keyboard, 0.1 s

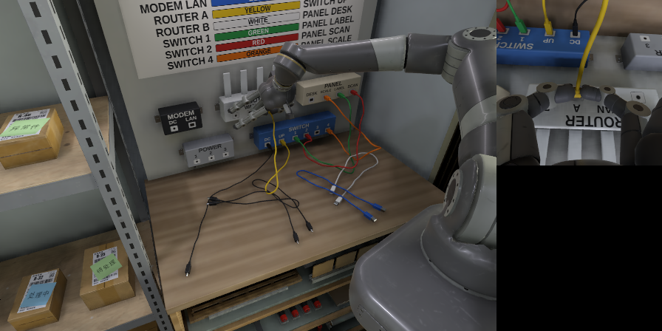R 49 484 968, -21 81 55, -94 0 -35, 6, tips 0 -18 158, 30 126 156, 0 11 161, -30 126 155. Base. Camera 711, -2 59 81, 100 4 0

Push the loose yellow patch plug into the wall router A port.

> a2 w3 x6
